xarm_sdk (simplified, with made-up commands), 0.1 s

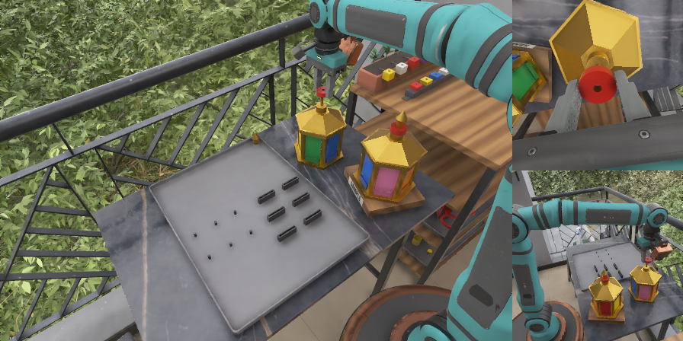R 699 -1 966, 0 0 -100, 99 17 0, 39. Camera 5 480 1479, 67 -24 -71, -40 -91 -8
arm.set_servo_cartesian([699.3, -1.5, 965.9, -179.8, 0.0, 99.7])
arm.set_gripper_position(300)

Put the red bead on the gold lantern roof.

arm.set_servo_cartesian([699.7, -1.8, 963.7, -179.9, 0.1, 99.7])
arm.set_gripper_position(255)
